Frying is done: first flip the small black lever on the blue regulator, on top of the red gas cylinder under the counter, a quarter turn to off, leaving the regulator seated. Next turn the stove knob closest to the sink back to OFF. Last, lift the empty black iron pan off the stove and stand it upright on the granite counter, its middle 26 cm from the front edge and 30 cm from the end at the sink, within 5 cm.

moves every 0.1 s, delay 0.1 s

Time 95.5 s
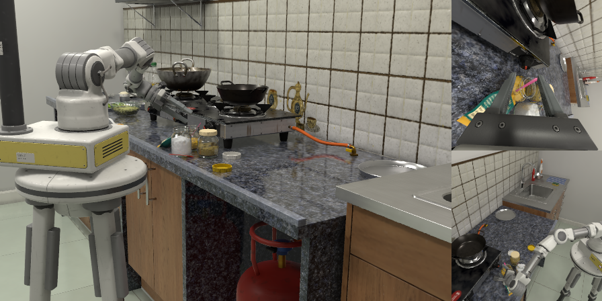C514 R464589746585552492537429440047e428524674

R526516498500499499500
R531520497
R531520497500499500500
R526516498
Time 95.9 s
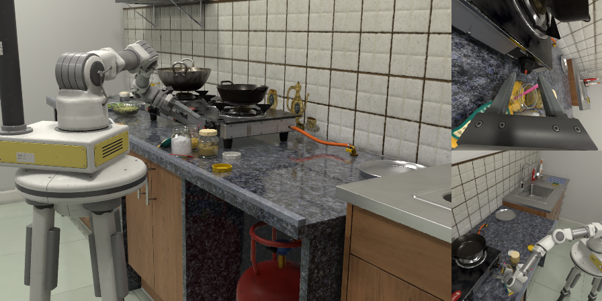C514 R473595745586551492537429440047e432527673

R519512498
R513508499
R506503500
hold
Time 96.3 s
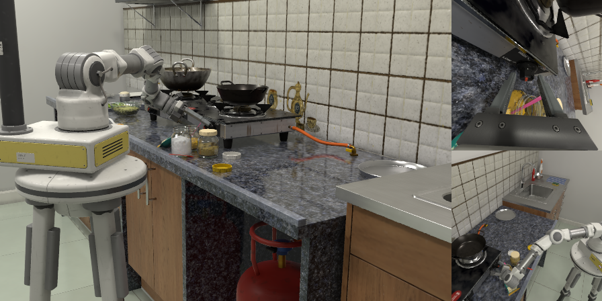C514 R481600744586551493537429440047e435531672

R500500500
R500500500500500500460
R500500500500500500460
R500500500500500500461
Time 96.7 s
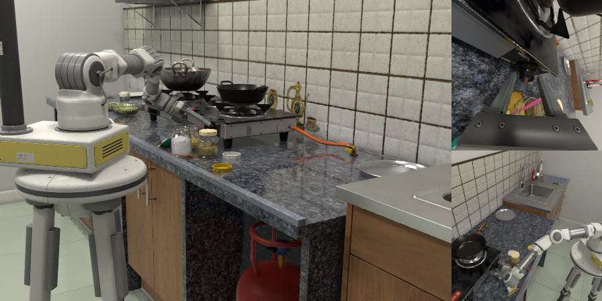C514 R482600744586551493537429440039e435531672

hold
hold
hold
R501499499505502506500
R500500499510504511500
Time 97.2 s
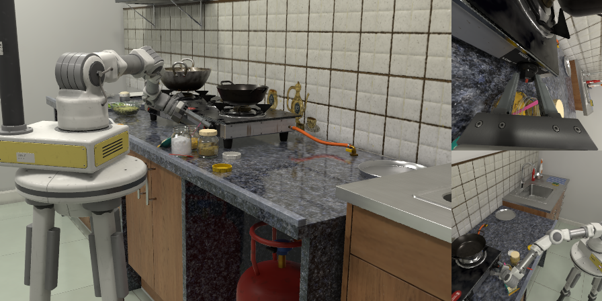C514 R482600744585552493538430440034e435531672

R500500499512505515500
R500500499512505516500
R500501500511505517500
R500501500511504517500
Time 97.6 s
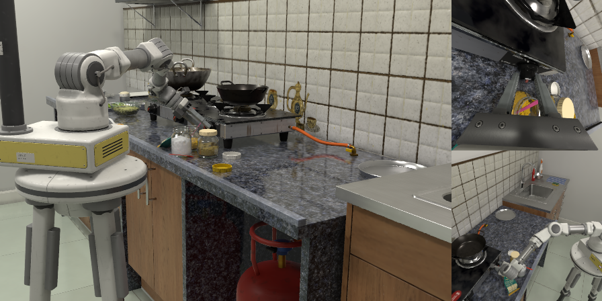C514 R482600744575566497544446428034e443524668

R500501500511503517500
R500501500512502517500
R500501500511502517500e531492477
R499501500511502517500
